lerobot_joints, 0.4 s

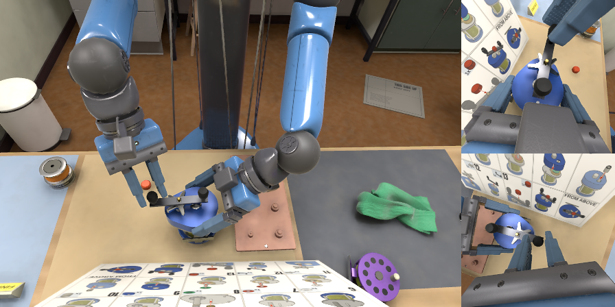R joints -15 8 87 10 -71 156, 553 -51 145, 36 26 -90, 61 -79 1, 27. L joints -3 13 56 57 -61 -95, 538 26 79, 25 -75 -62, -95 -31 0, 86. Torso joints 845. Base. Camera 797 94 600, -61 -3 -79, -10 99 4
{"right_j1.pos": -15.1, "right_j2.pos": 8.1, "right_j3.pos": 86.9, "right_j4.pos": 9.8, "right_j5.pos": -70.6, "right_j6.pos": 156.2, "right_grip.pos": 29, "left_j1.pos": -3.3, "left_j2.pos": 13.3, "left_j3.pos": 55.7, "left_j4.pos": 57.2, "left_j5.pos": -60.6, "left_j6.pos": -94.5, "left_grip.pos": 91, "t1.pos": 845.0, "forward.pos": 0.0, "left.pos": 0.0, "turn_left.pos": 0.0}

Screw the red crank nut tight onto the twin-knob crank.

{"right_j1.pos": -15.0, "right_j2.pos": 7.7, "right_j3.pos": 94.1, "right_j4.pos": 7.3, "right_j5.pos": -83.3, "right_j6.pos": 122.2, "right_grip.pos": 36, "left_j1.pos": -3.3, "left_j2.pos": 13.4, "left_j3.pos": 55.6, "left_j4.pos": 57.2, "left_j5.pos": -60.5, "left_j6.pos": -94.6, "left_grip.pos": 83, "t1.pos": 844.9, "forward.pos": 0.1, "left.pos": 0.0, "turn_left.pos": 0.0}
